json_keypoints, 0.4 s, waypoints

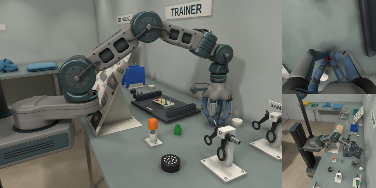R 681 -230 21, 0 0 -100, 90 44 0, 11, tips 0 -15 157, 15 0 157, 0 15 158, -15 0 157. Base. Camera 67 -776 390, 44 84 -30, 88 -48 -5
{"arm": {"points": [680.7, -229.9, 141.0, 667.3, -236.6, 21.0, 695.1, -223.2, 21.1], "thumb": [0.0, -14.6, 157.1], "index": [14.9, 0.0, 157.3], "middle": [0.0, 15.2, 157.7], "ring": [-15.2, 0.0, 156.9]}, "base": [0.0, 0.0, 0.000]}

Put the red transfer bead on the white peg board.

{"arm": {"points": [672.7, -174.6, 190.5, 664.9, -179.5, 70.5, 682.3, -169.6, 70.6], "thumb": [0.0, -7.7, 154.0], "index": [4.3, 0.0, 152.1], "middle": [0.0, 3.4, 152.3], "ring": [-5.7, 0.0, 152.3]}}
